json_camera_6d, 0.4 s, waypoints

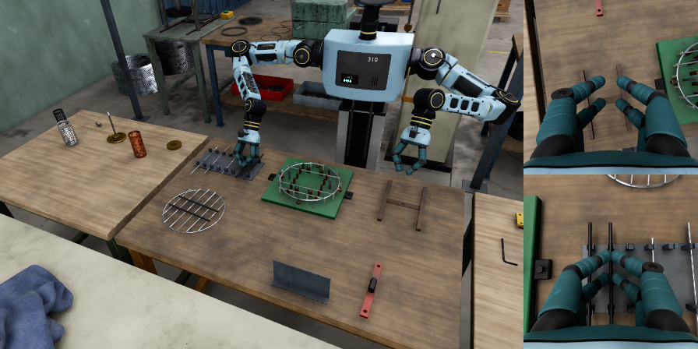R -68 -44 1416, -19 97 11, -91 -22 36, 0, tips 19 -6 131, 19 8 130, -19 9 131, -19 -9 131. L 449 -17 1131, -25 95 19, -82 -31 47, 14, tips 19 15 131, 19 -15 131, -19 -15 131, -19 15 131. Base. Camera 871, -6 -79 -61
{"right": {"position": [-0.068, -0.044, 1.416], "rotation": [-0.377, 0.035, -0.926, -0.906, -0.220, 0.361], "gripper": 0.000, "thumb": [0.019, -0.006, 0.131], "index": [0.019, 0.008, 0.130], "middle": [-0.019, 0.009, 0.131], "ring": [-0.019, -0.009, 0.131]}, "left": {"position": [0.449, -0.017, 1.131], "rotation": [-0.509, 0.039, -0.860, -0.823, -0.314, 0.474], "gripper": 0.014, "thumb": [0.019, 0.015, 0.131], "index": [0.019, -0.015, 0.131], "middle": [-0.019, -0.015, 0.131], "ring": [-0.019, 0.015, 0.131]}, "base": [0.000, 0.000, 0.000]}

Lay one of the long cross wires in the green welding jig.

{"right": {"position": [-0.068, -0.044, 1.416], "rotation": [-0.376, 0.033, -0.926, -0.907, -0.219, 0.360], "gripper": 0.011, "thumb": [0.019, -0.015, 0.131], "index": [0.019, 0.015, 0.131], "middle": [-0.019, 0.014, 0.131], "ring": [-0.019, -0.015, 0.131]}, "left": {"position": [0.450, -0.018, 1.131], "rotation": [-0.509, 0.039, -0.860, -0.823, -0.314, 0.473], "gripper": 0.015, "thumb": [0.019, 0.016, 0.131], "index": [0.019, -0.015, 0.131], "middle": [-0.019, -0.016, 0.132], "ring": [-0.019, 0.015, 0.131]}, "base": [0.000, 0.001, 0.001]}
